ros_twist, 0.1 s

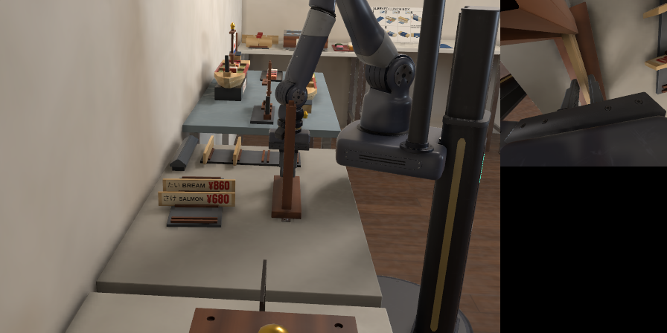R 267 259 89, 0 0 -100, 93 36 0, 20. Base. Camera -253 1674 635, 39 -86 -33, -91 -42 2

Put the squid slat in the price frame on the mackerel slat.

twist: {linear: {x: 0.001, y: 0.002, z: 0.119}, angular: {x: -0.02, y: 0.01, z: 0.00}}
gripper: {position: 0.034}
cmd_vel: {linear: {x: 0.000, y: 0.000}, angular: {z: 0.00}}
